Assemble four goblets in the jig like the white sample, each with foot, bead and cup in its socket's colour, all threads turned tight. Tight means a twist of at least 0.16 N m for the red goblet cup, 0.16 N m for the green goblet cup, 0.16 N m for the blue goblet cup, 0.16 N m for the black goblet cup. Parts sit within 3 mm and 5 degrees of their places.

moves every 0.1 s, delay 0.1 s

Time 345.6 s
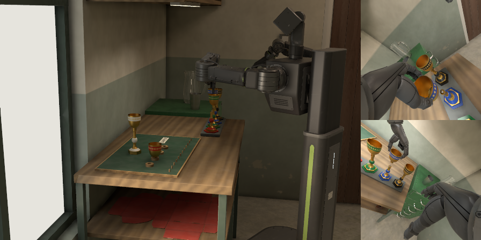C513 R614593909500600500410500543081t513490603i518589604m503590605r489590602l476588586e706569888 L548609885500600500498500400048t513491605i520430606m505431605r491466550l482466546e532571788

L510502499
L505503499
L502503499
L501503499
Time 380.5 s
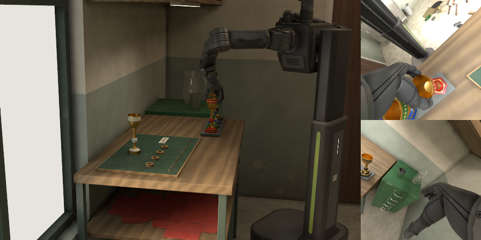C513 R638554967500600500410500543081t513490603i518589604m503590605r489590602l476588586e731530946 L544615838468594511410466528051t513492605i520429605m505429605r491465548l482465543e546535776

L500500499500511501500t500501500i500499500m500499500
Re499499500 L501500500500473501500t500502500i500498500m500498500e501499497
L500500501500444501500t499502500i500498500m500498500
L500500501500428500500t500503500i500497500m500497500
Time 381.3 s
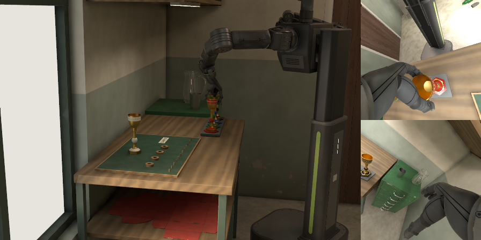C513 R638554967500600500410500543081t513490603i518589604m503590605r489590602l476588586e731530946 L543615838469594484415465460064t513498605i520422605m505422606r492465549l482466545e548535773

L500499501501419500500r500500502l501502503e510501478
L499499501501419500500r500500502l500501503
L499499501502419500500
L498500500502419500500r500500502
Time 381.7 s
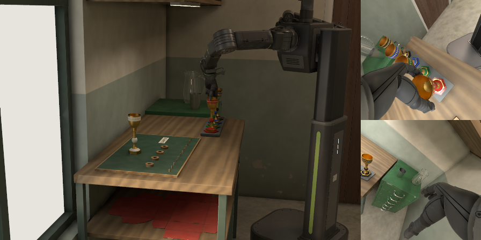C513 R638554967500600500410500544081t513490603i518589604m503590605r489590602l476588586e731530946 L544615838488593467468464412065t513499605i520422605m505422606r492466553l482468548e551535766

L499500499501419500500
Re499500500 L498500499501419500500r500500501e501501499
L499499499501419501500
L499499499501419501500
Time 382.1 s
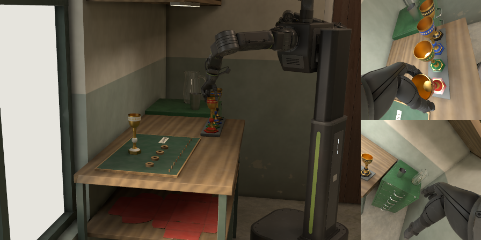C513 R638554967500600500410500543081t513490603i518589604m503590605r489590602l476588586e731530946 L544615838521594472556465425065t513499605i520422605m505422606r492466555l482468550e553537763

L499499498500419501500t500495500i500505500m500504500
L499499498500419501500e489501519
L500500497500432501500i500505500m500504500
L500499498500456501500t500496500i500504500m500505500
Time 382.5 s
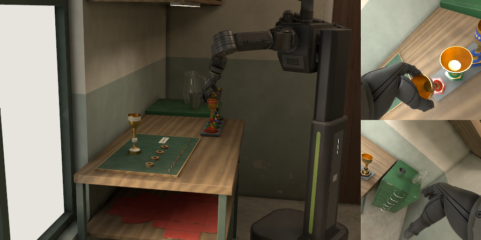C513 R638554967500600500410500544081t513490603i518589604m503590605r489590602l476588586e731530946 L544615838535594499594465496057t513495605i520426605m505425606r492466555l482468550e551537766

Lt500495500i500502500m500503499
Lt501485499i499507500m500507499r500500499l501499499
Lt501475496i499512499m500511497r500500498l501500498
Lm500512498l501500498
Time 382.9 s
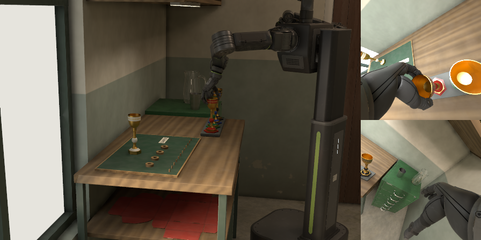C513 R638554967500600500410500543081t513490603i518589604m503590605r489590602l476588586e731530946 L544615838533594508592466522050t513491605i520429605m505428605r492466554l482467549e549537769

Lt501481497r500500498l500500498
L501500499500504500500t500489499i499508499m500508499r500500498l500500498
L501500500500524499500t500493500i499506500m500506500r500500498
L501500501500548499500t500495500i499504500m500505500r500500498l501499498
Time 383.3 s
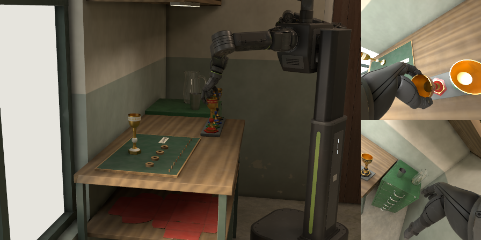C513 R638554967500600500410500544081t513490603i518589604m503590605r489590602l476588586e731530946 L544615838533594507592466520049t513490604i520429605m505428605r492466552l482467546e549537769

L502500501500567499500t500496500m500504500r500500498l500499498e507496485
L502500501500576500500m500503500r500499498l500499499
L502499501501580500500t499493500m500504500
L502499501501581500500t499491499i500505500m500505499
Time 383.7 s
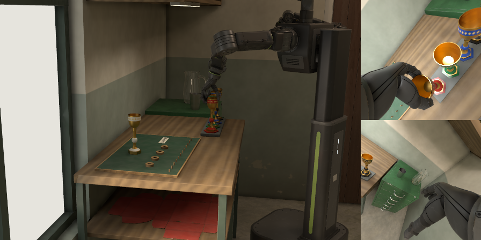C513 R638554967500600500410500543081t513490603i518589604m503590605r489590602l476588586e731530946 L544615838531594484583465457051t513492605i520429605m505428605r492465549l482466545e551537765

L502500500501581500500t499490499i500506500m500506499r500499499l500499499
L502500500501580500500
Re499499500 L502499499501580500500t499491500r499499498e495495509
L502499499501580500500t499493500i499505500m501504500
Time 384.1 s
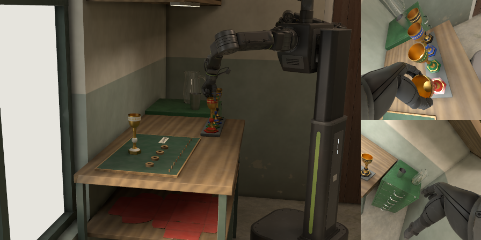C513 R638554967500600500410500544081t513490603i518589604m503590605r489590602l476588586e731530946 L544615838507594466520465408050t513491604i520429605m505428605r492464548l482465544e553536763

L502499499501580500500i499504500r499500500
L502500499500580500500i499505500r500500501
L502500498500581500500t499491499m500505499e488498523
L502500498499581499500t499490499i499506500m500506499r500500499
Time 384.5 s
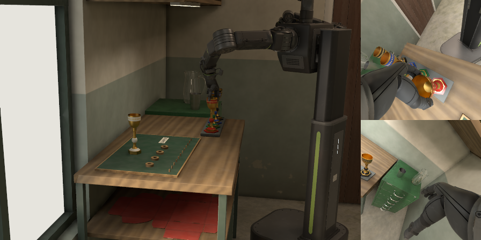C513 R638554967500600500410500543081t513490603i518589604m503590605r489590602l476588586e731530946 L543615838478594473442465426051t513492605i520429605m505428605r491464548l482465544e550535767

L502500498499581499500l500500499
Re500500500 L501500498499581500500e490496525
L501500497500581500500t499492500i500505500m500505500
L500499497499577500500t499494500i500503500m500503500
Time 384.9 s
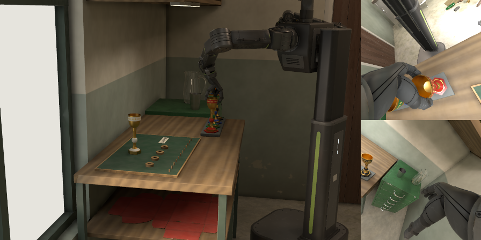C513 R638554967500600500410500544081t513490603i518589604m503590605r489590602l476588586e731530946 L543615838465594500406466498050t513492604i520429605m505429605r491464547l482465543e547535774

L500499498499557500500t500498500i500501500m500501500
L500499499499531500500t500500499i500499500m500499500
L501500500499491500500t500501500i500499500m500499500e500498501
L501500500499457500500t499501500i500498500m500498500
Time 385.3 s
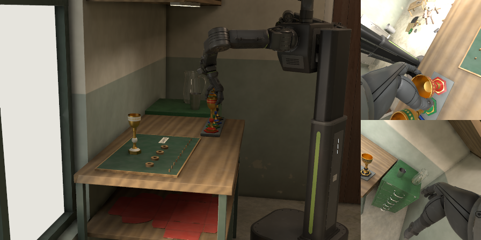C513 R638554967500600500410500543081t513490603i518589604m503590605r489590602l476588586e731530946 L543615838472594519420466550053t514493604i520428605m505427605r491464547l482465543e546534778

L501500501500434501500t499502500i500497500m500497500
L501499501500424500500t500506500i499494500m500494500r500500501l500500501e508502482
L500499501500420500500m500496500r500502503l500501503
L500499501501419500500t500504500i500498500r500502505
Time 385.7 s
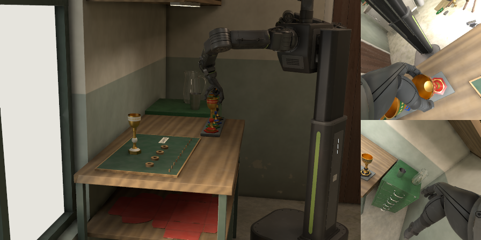C513 R638554967500600500410500543081t513490603i518589604m503590605r489590602l476588586e731530946 L543615838465594500406465500059t513496604i520424605m505424605r491464547l481465543e547535775

L500499501501419500500r500501503l501501504e509501477
L500499501501419500500r500500502l500500503
L499499501501419500500r500500502
L499499501501419500500l500500501
